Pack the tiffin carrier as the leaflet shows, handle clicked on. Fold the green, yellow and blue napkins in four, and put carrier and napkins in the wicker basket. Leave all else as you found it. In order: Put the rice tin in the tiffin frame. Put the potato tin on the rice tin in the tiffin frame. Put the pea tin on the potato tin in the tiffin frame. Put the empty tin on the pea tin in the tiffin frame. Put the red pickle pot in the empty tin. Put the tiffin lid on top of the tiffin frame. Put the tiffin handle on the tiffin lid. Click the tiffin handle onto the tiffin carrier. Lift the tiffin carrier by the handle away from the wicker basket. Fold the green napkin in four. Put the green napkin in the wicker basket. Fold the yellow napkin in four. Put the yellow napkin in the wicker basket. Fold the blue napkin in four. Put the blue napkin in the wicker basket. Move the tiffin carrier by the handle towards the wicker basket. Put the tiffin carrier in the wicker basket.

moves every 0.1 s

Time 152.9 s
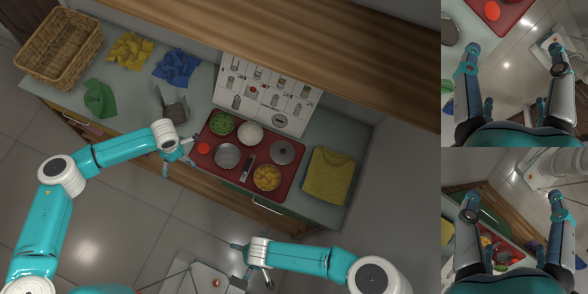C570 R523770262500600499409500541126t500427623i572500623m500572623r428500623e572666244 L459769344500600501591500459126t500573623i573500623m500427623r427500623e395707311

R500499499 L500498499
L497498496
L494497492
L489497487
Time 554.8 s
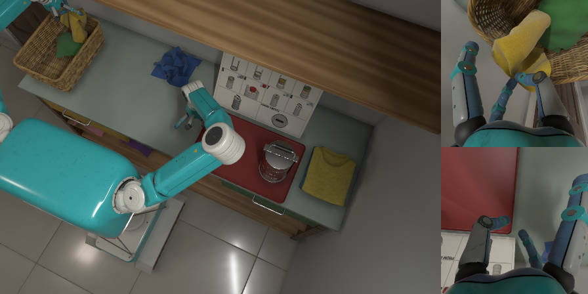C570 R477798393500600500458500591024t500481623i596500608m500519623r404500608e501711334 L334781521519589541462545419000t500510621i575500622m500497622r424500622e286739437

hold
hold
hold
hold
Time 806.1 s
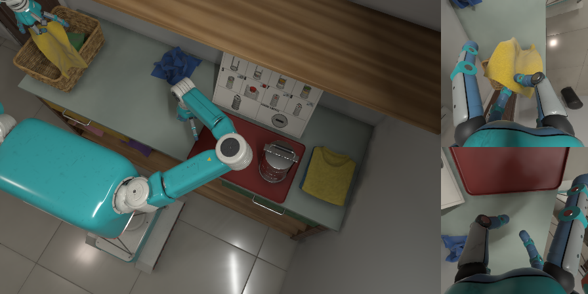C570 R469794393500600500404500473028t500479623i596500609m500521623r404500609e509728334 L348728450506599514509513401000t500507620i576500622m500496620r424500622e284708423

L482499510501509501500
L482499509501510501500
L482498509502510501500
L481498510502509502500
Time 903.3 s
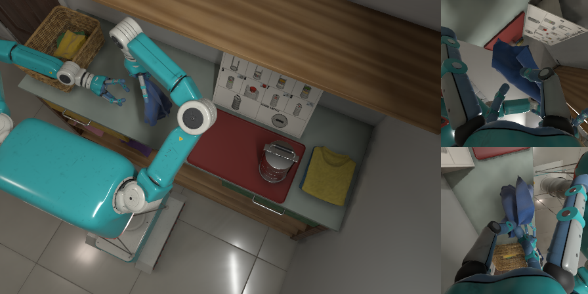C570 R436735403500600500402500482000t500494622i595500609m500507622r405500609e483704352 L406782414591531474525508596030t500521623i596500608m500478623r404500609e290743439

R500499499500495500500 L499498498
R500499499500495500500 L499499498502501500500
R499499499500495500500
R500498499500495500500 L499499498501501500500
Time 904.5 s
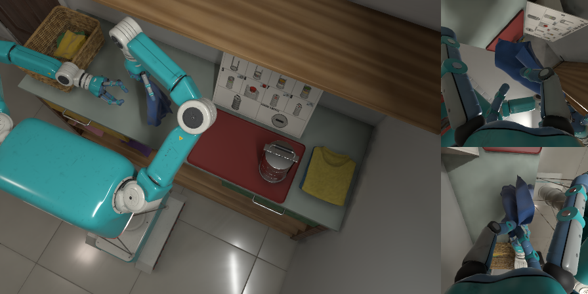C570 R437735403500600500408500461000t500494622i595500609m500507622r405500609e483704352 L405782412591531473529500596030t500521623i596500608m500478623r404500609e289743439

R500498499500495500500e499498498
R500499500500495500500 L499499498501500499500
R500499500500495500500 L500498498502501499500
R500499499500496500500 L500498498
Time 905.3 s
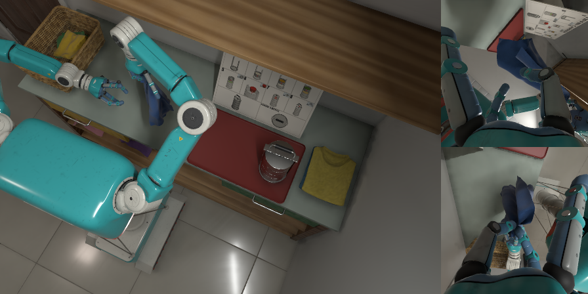C570 R437735403500600500415500447000t500494622i595500609m500507622r405500609e483705353 L405782411591531473530496595030t500521623i596500608m500478623r404500609e289741439

R499499500500495500500 L499499499501501499500
R500499499500495500500 L501498497502501500500
R500499499500495500500 L500499498
R499498499500495500500 L499498498501501499500
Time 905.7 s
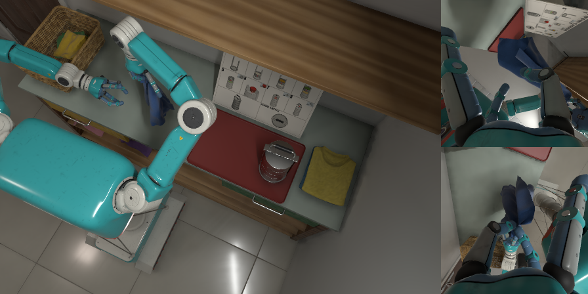C570 R437735403500600500419500441000t500494622i595500609m500507622r405500609e483705353 L405782411591531472531494595030t500521623i596500608m500478623r404500609e290740439

R500498499500496500500 L499499498502501499500
R499498500500495500500
R500499500500495500500e499497498 L500498498502500500500
R500499499500495500500e499494496 L500499497
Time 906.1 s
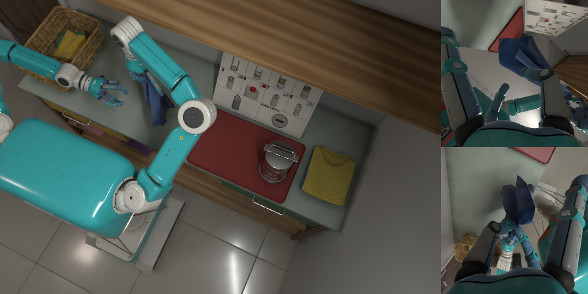C570 R437735404500600499424499435000t500494622i595500609m500507622r405500609e483705353 L405782411591531472532491594030t500521623i596500608m500478623r404500609e290739439

R500498499501495500500e499494496 L499498498502501499500
R500499499500496500500 L499499498
R499499500500498500500
hold
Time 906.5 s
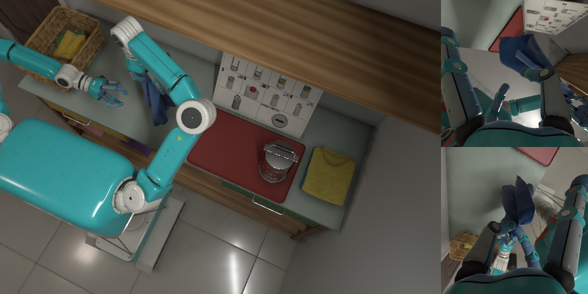C570 R437735404500600500428499431000t500494622i595500609m500507622r405500609e483704352 L405782410591531472533489594030t500521623i596500608m500478623r404500609e291738439

R500498499
hold
hold
R500499499500497500500 L500499499501500500500
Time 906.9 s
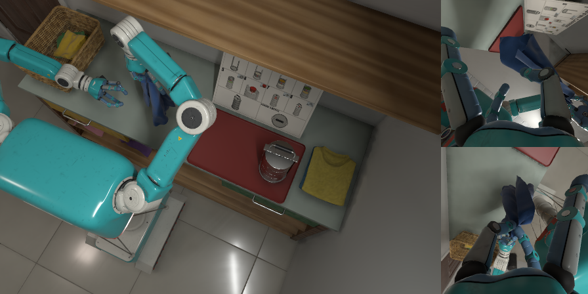C570 R437735404499600500428499431000t500494622i595500609m500507622r405500609e483704352 L405782410591531472533489594030t500521623i596500608m500478623r404500609e291738439

R500499499500495500500 L500499498502501500500
R500499499500495500500
R499498499500495499500 L499499499501501499500
R499498499500495499500 L499499498
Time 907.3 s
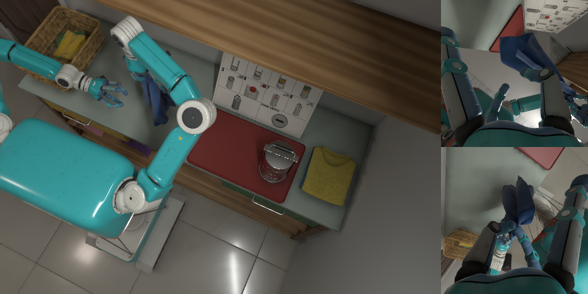C570 R437735404500600500434500425000t500494622i595500609m500507622r405500609e483704353 L405782410591531471534487593030t500521623i596500608m500478623r404500609e291739439

R499499500500495500500 L499499498502500499500
R500499499500495500500
R501499499500496500500 L500498498502501500500
R500499500500495500500
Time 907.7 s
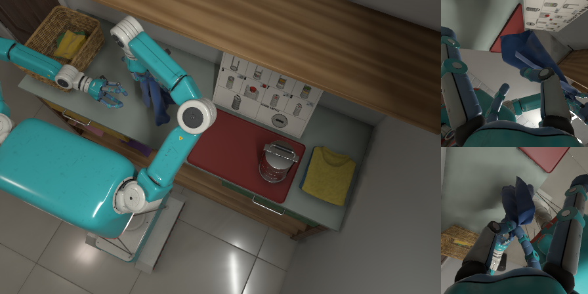C570 R437735404500600500439500421000t500494622i595500609m500507622r405500609e483705353 L405782409591531471535485593030t500521623i596500608m500478623r404500609e292736439

R499498500500495500500e499498499 L499499499501501500500
R500498499500495500500 L500499498502501499500
R500498499500495500500 L499499498
R500499499500495500500 L499498497502500500500
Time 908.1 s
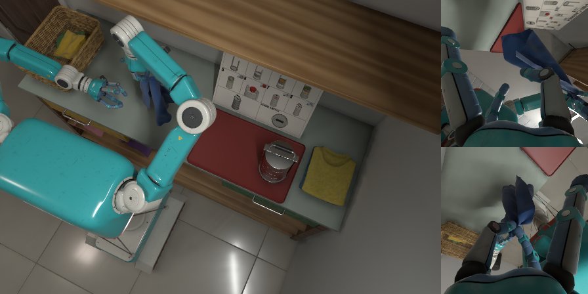C570 R437735404500600500445500416000t500494622i595500609m500507622r405500609e483705353 L405782408591531471535483592030t500521623i596500608m500478623r404500609e291737439

R500499499500495500500 L500498498502501500500
R500499499500495500500 L500499498
R499499500500495500500 L499500499501500499500
R499498500500495500500
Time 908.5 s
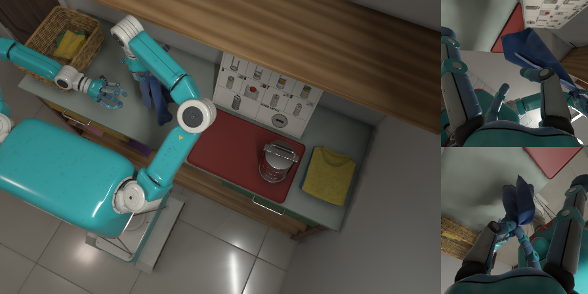C570 R437735404500600499452499412000t500494622i595500609m500507622r405500609e483705354 L405782408591531471536480591030t500521623i596500608m500478623r404500609e292735439

R500498499501496500500e499496497 L500498497502501499500
R499499499501495500500e499493495
R499498499500495500500 L499499498501501500500
R500498499500495500500 L500499498502501500500
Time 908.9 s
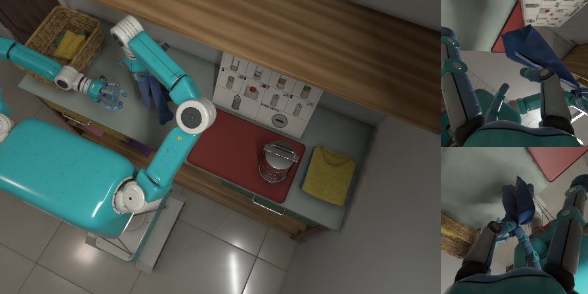C570 R437735404500600500458500409000t500494622i595500609m500507622r405500609e483704352 L405782407590531470537478590030t500521623i596500608m500478623r404500609e292735439

R501499500500495500500 L500499498
R500499500500495500500 L499499498502500499500
R499499499500495500500 L499499498
R499499499500495500500 L500498498501501500500
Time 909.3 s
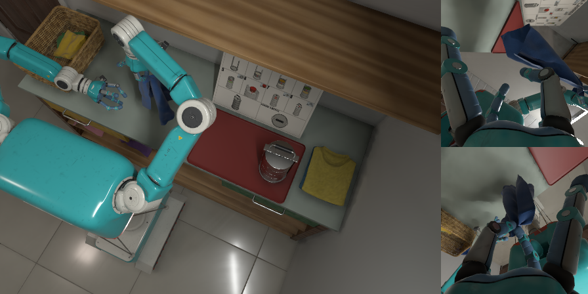C570 R437735404500600500466500406000t500494622i595500609m500507622r405500609e483704353 L404782407591531471537476590030t500521623i596500608m500478623r404500609e294733438

R500499499500496500500 L500499498501501500500
R500498500500496500500 L499499498502501499500
R500498499500495499500e499498499
R500499499500495499500 L500498498502501500500
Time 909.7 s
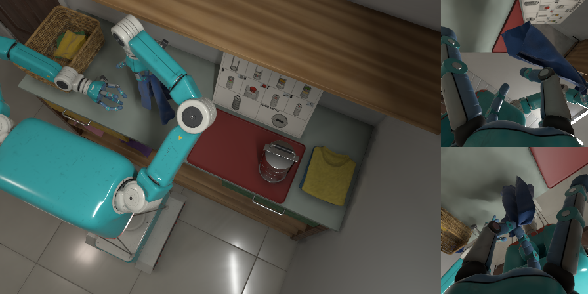C570 R438735405500600500472500404000t500494622i595500609m500507622r405500609e483705353 L404782406590531470538474589030t500521623i596500608m500478623r404500609e293733439

R499499499500495500500 L500499498
R500499499500495500500 L500499498501501499500
R500498500500495500500 L499499498501501499500
R499498500500496500500 L499499499502500500500
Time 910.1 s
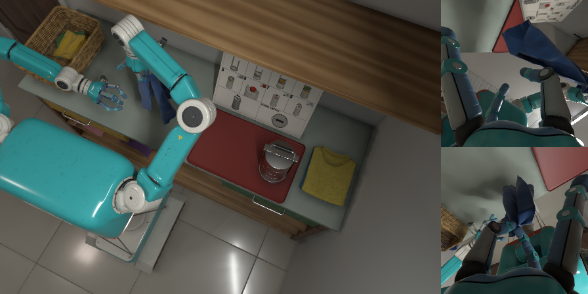C570 R437735405500600500479500402000t500494622i595500609m500507622r405500609e483705353 L404782406590531470539472587030t500521623i596500608m500478623r404500609e293734439

R500499499500496500500 L499498498
hold
R500498499500498500500 L500499499
L500499500501501499500
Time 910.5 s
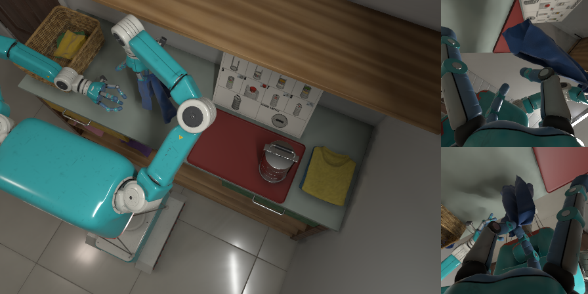C570 R438735405500600499483499401000t500494622i595500609m500507622r405500609e483705354 L404782406590531470539471587030t500521623i596500608m500478623r404500609e295731438

L500499499
R499499499 L499499499500500500500
hold
hold
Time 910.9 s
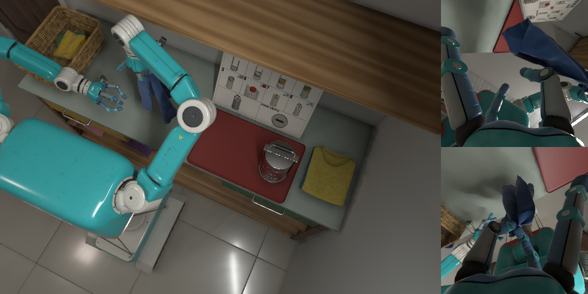C570 R438735405500600500483499401000t500494622i595500609m500507622r405500609e483705354 L404782405590531469540470587030t500521623i596500608m500478623r404500609e294732438

hold
hold
hold
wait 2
L501499500
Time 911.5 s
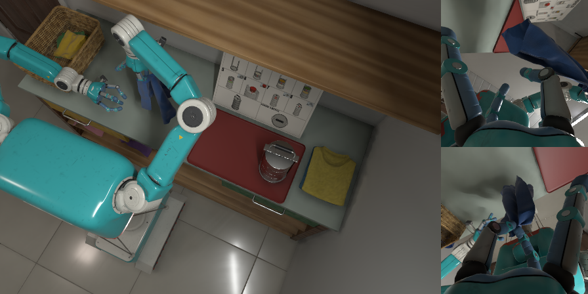C570 R438735405500600499483499401000t500494622i595500609m500507622r405500609e483705354 L404782406590531470540470587030t500521623i596500608m500478623r404500609e294732438

L503499500
L505500499499500500500
L506500500
L507500500499500501500
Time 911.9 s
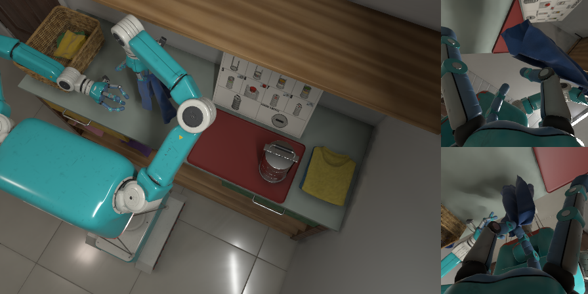C570 R438735405500600499483499401000t500494622i595500609m500507622r405500609e483705354 L407783406590531469540471587030t500521623i596500608m500478623r404500609e296733439

L508500500498500501500
L508500500
L508501500499500500500
L508501500499500500500
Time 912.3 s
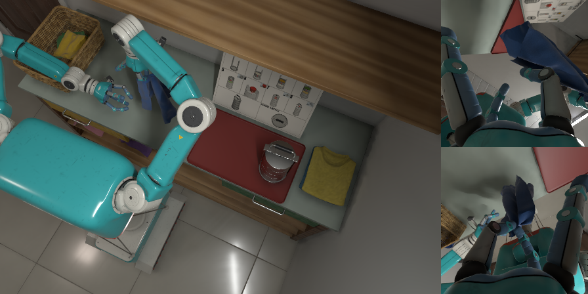C570 R438735405500600500483499401000t500494622i595500609m500507622r405500609e483705354 L410783406590531468540474588030t500521623i596500608m500478623r404500609e300734440

L508500500498500500500e508504502
L508500500
L508500501499501501500
L507500500499501501500
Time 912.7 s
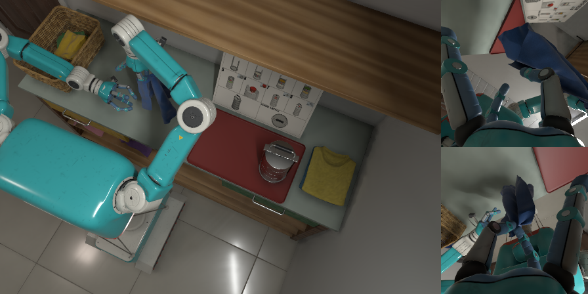C570 R438735405500600500483500401000t500494622i595500609m500507622r405500609e483706354 L414784406589531467541476588030t500521623i596500608m500478623r404500609e303737441

L505500500
L504499499
L503499500
L501499500499500500500
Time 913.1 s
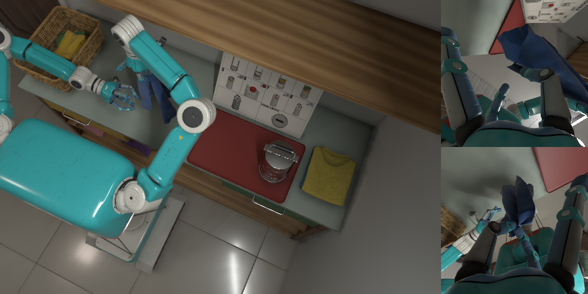C570 R438735405500600500483500401000t500494622i595500609m500507622r405500609e483706354 L416784406589531467541477588030t500521623i596500608m500478623r404500609e304739442

hold
hold
hold
hold
hold
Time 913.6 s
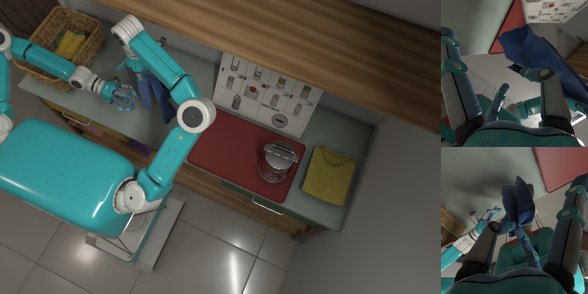C570 R438735405500600499483499401000t500494622i595500609m500507622r405500609e483706354 L416784406589531466541477588030t500521623i596500608m500478623r404500609e304740442

L501499499
L503500498
L504500497
L505501496
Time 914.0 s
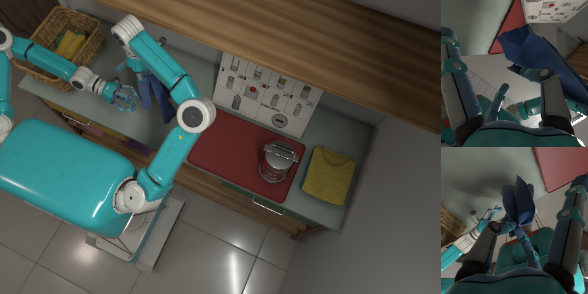C570 R438735405500600499483499401000t500494622i595500609m500507622r405500609e483706354 L417785406589531466541477588030t500521623i596500608m500478623r404500609e306739442

L507501496
L508501496
L507501496501500500500
L507502496
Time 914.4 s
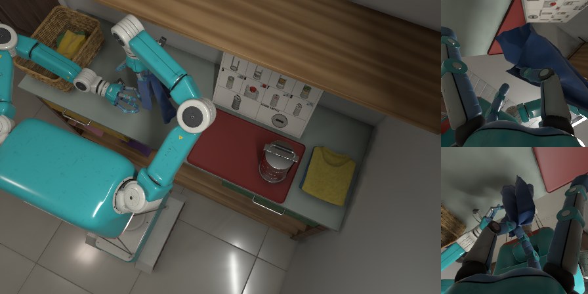C570 R438735405500600499483499401000t500494622i595500609m500507622r405500609e483706354 L420786404589531466541477588030t500521623i596500608m500478623r404500609e312735442

L508501496
L507501496
L506501496
L505501496
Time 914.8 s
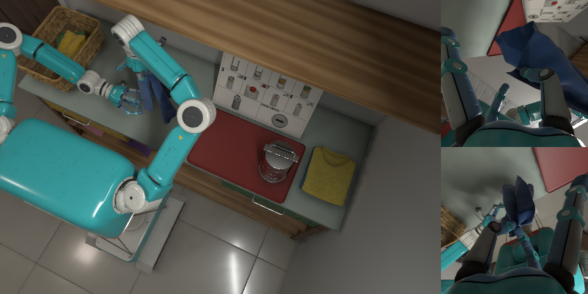C570 R438735405500600499483499401000t500494622i595500609m500507622r405500609e483706354 L423787403589531466541477588030t500521623i596500608m500478623r404500609e317734441

L504500497
L503499498
hold
hold
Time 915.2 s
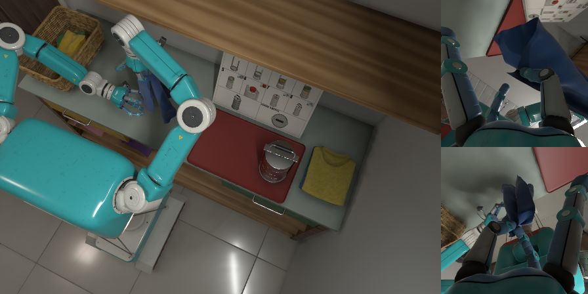C570 R438735405500600499483499401000t500494622i595500609m500507622r405500609e483706354 L425787402589531466541477588030t500521623i596500608m500478623r404500609e319733441

hold
hold
L500499499t500497501m500505500
L500499498t500496501
L501499497t500495500m500506500
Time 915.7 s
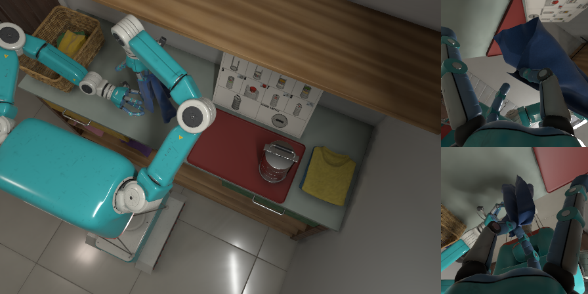C570 R438735405500600499483499401000t500494622i595500609m500507622r405500609e483706354 L425787402589531467541477588025t500519624i596500608m500481623r404500609e319733441

L501499496t500496498m500505498
L501498497t500489494i497500503m500516492r502500502
L500498497t500495498i500500501m500507497r501500500
Lt500491496i496500504m500513493r502500502
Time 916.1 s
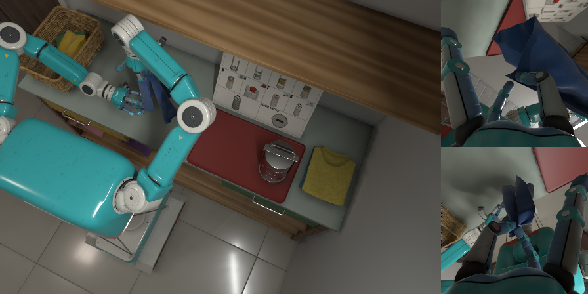C570 R438735405500600499483499401000t500494622i595500609m500507622r405500609e483706354 L425787401589531466541477588005t500510620i595500609m500492619r405500610e321732441

L500499499t500489494i496500504m500515490r504500503
Lt500505503i502500498m500492504r497500497
Lt500509505i503500497m500488507r497500497
Lt500510505m500486507
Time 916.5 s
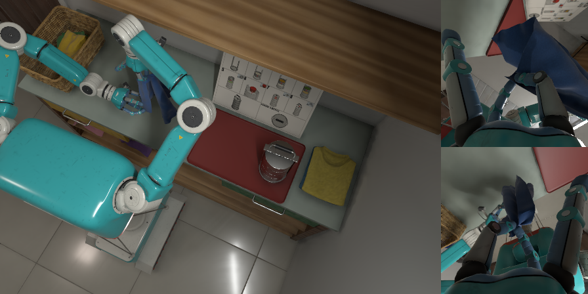C570 R438735405500600499483499401000t500494622i595500609m500507622r405500609e483706354 L425787401589531466541477588008t500512621i594500610m500490620r406500610e321732441

Lt500505502m500493503
Lt500501500m500498500
Lt500499500m500501500
Lm500501500
